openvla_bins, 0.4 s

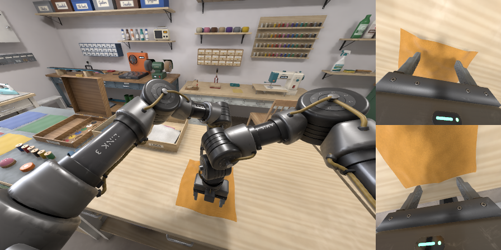R 79 289 484, 0 83 56, 96 15 -22, 85. L 119 173 651, 0 82 57, 98 11 -15, 85. Base. Camera 1450, 0 -82 -57

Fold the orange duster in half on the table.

127 128 128 128 126 125 198 129 127 128 127 132 129 197 128 128 128
